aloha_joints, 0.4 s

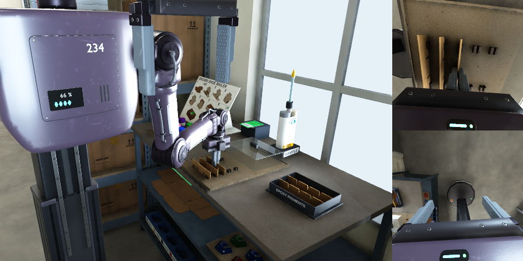R joints 164 -5 -137 89 -29 75 -166, 443 27 540, 0 0 -100, 0 -100 0, 110. L joints -1 4 113 90 -6 -94 63, -80 602 36, 0 0 -100, 17 99 0, 3. Torso joints 814. Base. Camera 730 -206 608, -71 61 -35, 65 76 1
[-0.025, 0.075, 1.977, 1.571, -0.099, -1.647, 1.093, 0.02, 2.861, -0.081, -2.396, 1.546, -0.515, 1.301, -2.901, 1.00, 0.814, 0.000, 0.000, 0.000]

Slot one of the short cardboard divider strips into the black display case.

[-0.022, 0.079, 1.977, 1.623, -0.099, -1.701, 1.084, 0.00, 2.861, -0.080, -2.396, 1.546, -0.515, 1.301, -2.901, 1.00, 0.814, 0.000, 0.000, 0.001]
